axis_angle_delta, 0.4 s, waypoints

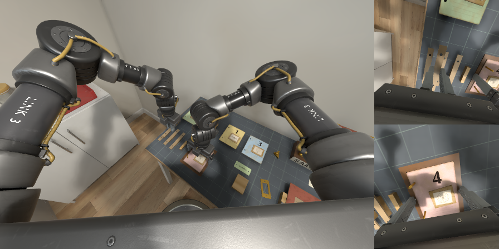R 389 -81 15, 0 0 -100, -65 -76 0, 110. L 533 60 67, 0 0 -100, -65 -76 0, 15. Base. Camera 125 -4 609, 62 -4 -79, -6 -100 0

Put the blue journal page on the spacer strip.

right position: -0.1 -2.0 4.0; rotation: 0.24 -0.22 -0.94 0.4
left position: -1.6 -1.4 0.0; rotation: 0.25 0.94 0.24 0.5; gripper: 1.2
base: 0.0 0.0 0.0
